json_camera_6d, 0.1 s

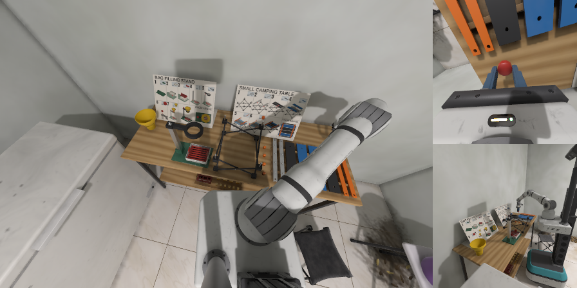R 716 -38 881, 2 55 83, -92 -32 23, 32. Base. Camera 790, 0 -55 -83
{"arm": {"position": [0.716, -0.038, 0.881], "rotation": [-0.392, 0.770, -0.503, -0.920, -0.318, 0.230], "gripper": 0.032}, "base": [0.000, 0.000, 0.000]}

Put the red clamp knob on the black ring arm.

{"arm": {"position": [0.673, -0.055, 0.854], "rotation": [-0.351, 0.784, -0.512, -0.936, -0.284, 0.208], "gripper": 0.001}, "base": [0.000, 0.000, 0.000]}
